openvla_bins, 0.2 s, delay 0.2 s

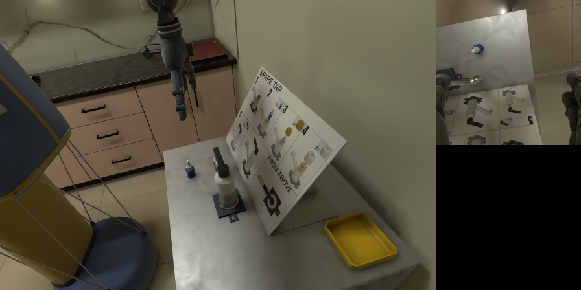R -97 -145 701, 13 76 63, 0 -64 77, 152, tips 0 -92 177, 15 90 178, -15 90 178. Base. Camera 561, -12 -76 -63

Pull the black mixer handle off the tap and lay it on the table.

131 130 128 128 128 128 255 128 128 128 128 128 128 128 128 128 150 117 128
